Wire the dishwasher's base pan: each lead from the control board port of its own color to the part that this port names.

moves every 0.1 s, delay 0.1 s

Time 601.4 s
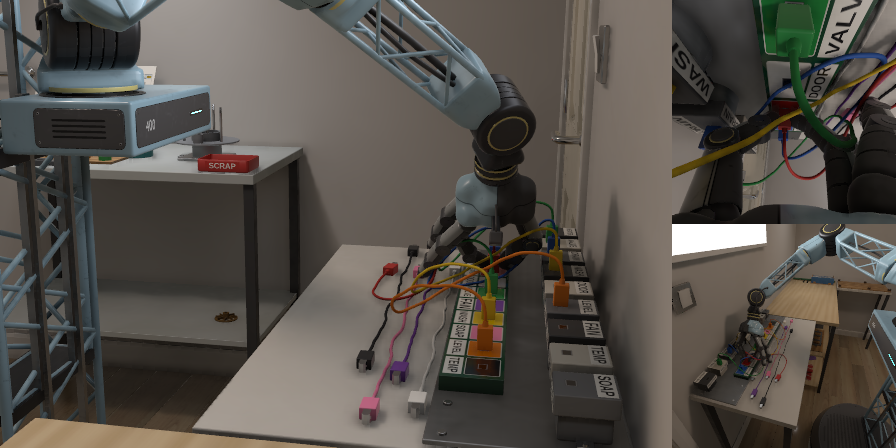C513 R561587571512584553402501521010t500483674i530604672m500517677r470596676e467470486

Ri500495503
Ri500494503
hold
R499509503
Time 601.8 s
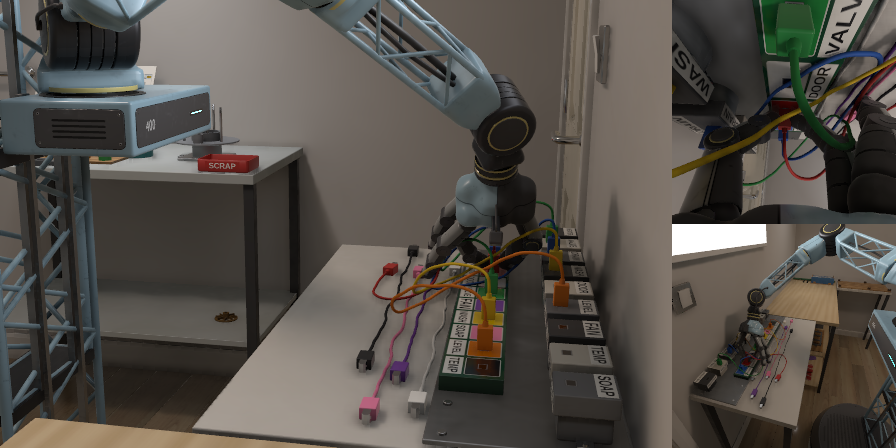C513 R561587571512584553402501521010t500483674i530598675m500517677r470594676e467470486

R500507502
R500503501
R500500501
R500500501
R500499501
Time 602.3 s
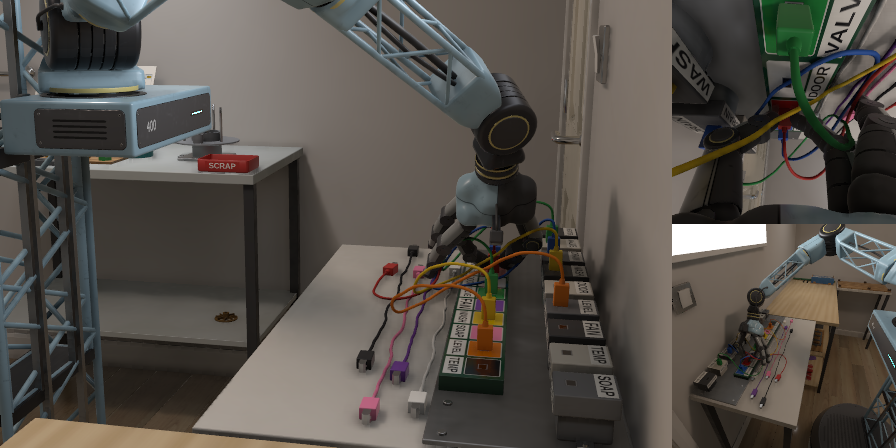C513 R561587571511584553402500520011t500483675i530596676m500517677r470594676e466470486

hold
hold
hold
hold
hold
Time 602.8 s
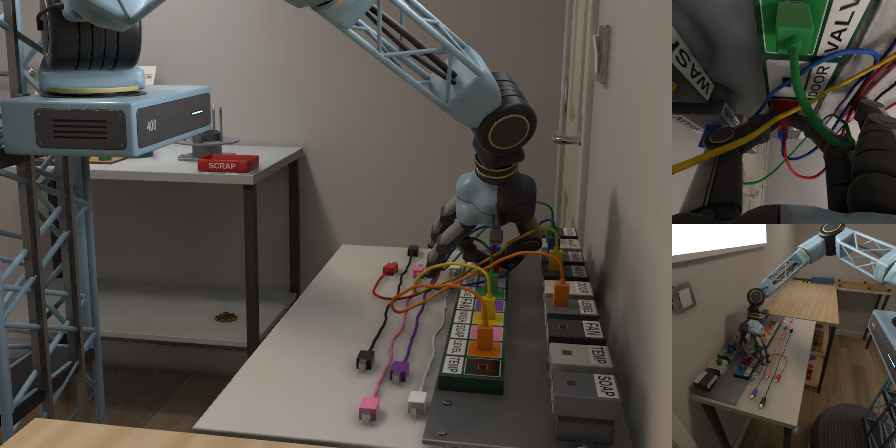C513 R561587571511584553402501520011t500483675i530596676m500517677r470594676e466469486

Rt500529485m500455473r500501500
R500499500t500520491i500508496m500467483r500509495
Rt500503498i500517490m500490496r500517491
Rt500492501i500521487m500506500r500523486
Rt500490501i500519487m500508501r500516490
Rt500490501i500514489m500509501r500515488
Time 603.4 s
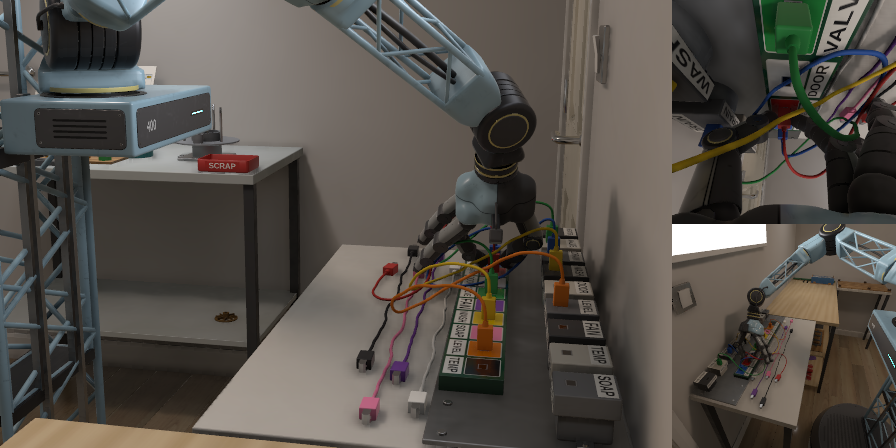C513 R561587571511584553402501520014t500480675i530610668m500518678r470610668e466469486

R500500499t500494501i500509493m500506501
Rt500498500m500502500
Rm500499500
R500498499t500501500
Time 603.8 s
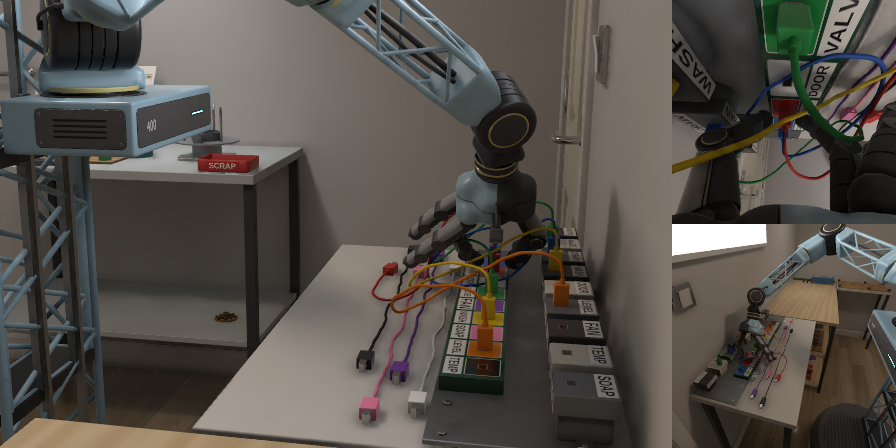C513 R561586571512584552402501520030t500472676i530625657m500526678r470624657e466469486

R499495498
R498489495
R498483492
R498474490
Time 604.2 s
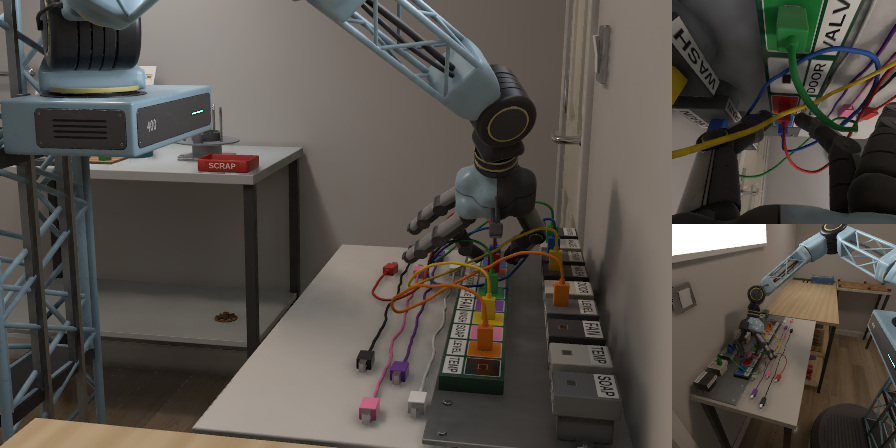C513 R561583570512584552402501521028t500473676i530625657m500525678r470624657e465468486

R498467490
R497460492
R496456496500501500500
R491452502e481465505
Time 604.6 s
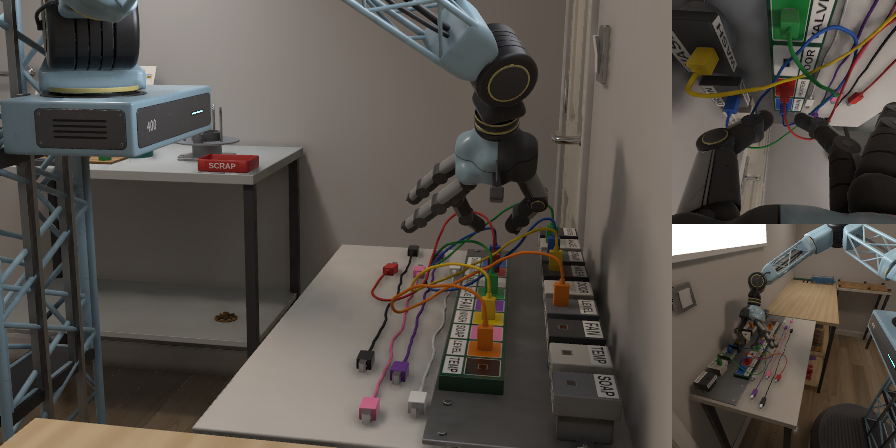C513 R560569566512584552402501521028t500473676i530625657m500524678r470625657e459461485

R485452507499501500500e479462507
R476458513499502501500e477463508
R468468518500503501500e473466507
R461480521500503501500
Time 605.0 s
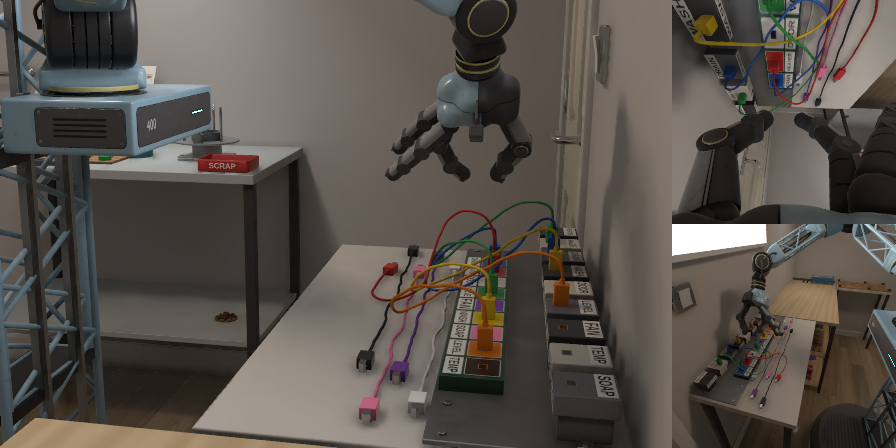C513 R552551569513585551403501524028t500473676i530625657m500524678r470625657e450445488

R458491522500503500500
R458506522500503500500
R461519520500503501500
R466532519500502501500
